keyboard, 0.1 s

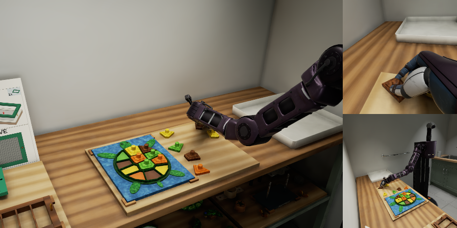R 149 636 1210, -29 74 61, 91 0 42, 4, tips 13 27 105, 13 52 106, 6 36 62, -8 34 56, -18 33 50. Base. Camera 679, 2 45 89, 100 -4 0

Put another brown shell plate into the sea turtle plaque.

> r1 x4
